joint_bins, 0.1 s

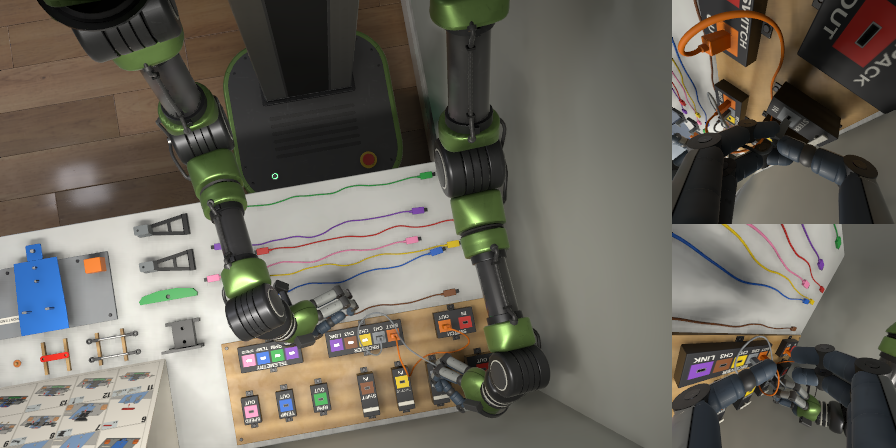R joints -9 8 105 14 -91 -100, 525 -6 107, -3 81 -59, -52 49 70, 13, tips 0 -16 129, 12 15 131, -12 14 131. L joints 2 32 65 16 -71 -150, 687 137 61, -15 -57 -81, 88 29 -37, 0, tips 0 3 126, 12 -13 134, -12 3 125. Torso joints 635. Base. Camera 461 -22 1401, -7 2 -100, 18 98 0

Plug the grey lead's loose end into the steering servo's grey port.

128 128 128 128 128 128 28 128 128 128 128 128 128 128 128 128 128 128 127 128 129 128 0 128 128 128 128 128 128 128 128 128 128 128 128 128
